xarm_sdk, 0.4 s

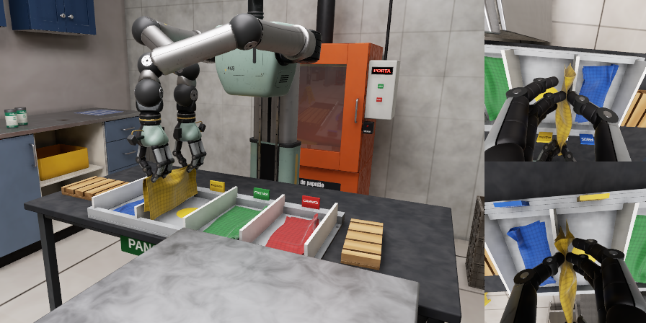R 474 35 133, 0 0 -100, -20 98 0, 0, tips 0 -10 144, 23 20 147, 0 8 144, -23 20 147. L 649 73 149, 0 0 -100, 20 -98 0, 0, tips 0 11 143, 23 -20 147, 0 -6 144, -23 -20 146. Base. Camera 1329 928 460, -77 -59 -25, -61 79 1
right.set_servo_cartesian([474.2, 35.4, 132.7, -179.8, 0.0, -168.5])
right.set_gripper_position(0)
right.move_thumb(0.0, -9.6, 143.5)
right.move_index(23.0, 19.9, 146.8)
right.move_middle(0.0, 7.7, 144.4)
right.move_ring(-23.0, 19.6, 146.7)
left.set_servo_cartesian([649.3, 73.1, 149.1, 179.9, 0.1, 11.4])
left.set_gripper_position(0)
left.move_thumb(0.0, 11.2, 143.2)
left.move_index(23.0, -19.7, 146.7)
left.move_middle(0.0, -5.8, 144.4)
left.move_ring(-23.0, -19.7, 146.4)
base.move(0.0, 0.0, 0.0)

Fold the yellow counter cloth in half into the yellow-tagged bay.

right.set_servo_cartesian([474.2, 35.3, 132.6, -179.8, -0.1, -168.5])
right.move_thumb(0.0, 2.7, 138.2)
right.move_index(23.0, 20.2, 146.5)
right.move_middle(0.0, -10.5, 135.2)
right.move_ring(-23.0, 20.0, 146.4)
left.set_servo_cartesian([649.5, 72.9, 149.1, 179.9, 0.1, 11.4])
left.set_gripper_position(2)
left.move_thumb(0.0, -1.2, 137.4)
left.move_index(23.0, -20.1, 146.4)
left.move_middle(0.0, 12.3, 134.6)
left.move_ring(-23.0, -19.8, 146.3)
base.move(-0.1, -0.2, 0.0)
